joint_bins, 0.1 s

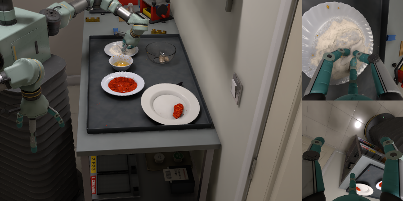R joints 113 61 -93 113 -118 127 68, 416 -320 229, 0 0 -100, -50 86 0, 142, tips 0 -82 147, 71 41 147, -71 41 147. L joints 71 94 -92 96 -150 128 113, 182 660 29, -53 24 -81, -74 33 59, 11, tips 0 9 147, 15 -7 147, -14 -6 148. Torso joints 380. Base. Camera 1189 -1067 1108, -35 73 -59, 89 46 3

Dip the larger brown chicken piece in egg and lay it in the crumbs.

128 128 128 128 128 128 128 255 128 128 128 128 128 128 128 128 128 128 128 128 128 128 128 128 0 128 128 128 128 128 128 128 128 128 128 128 128 128
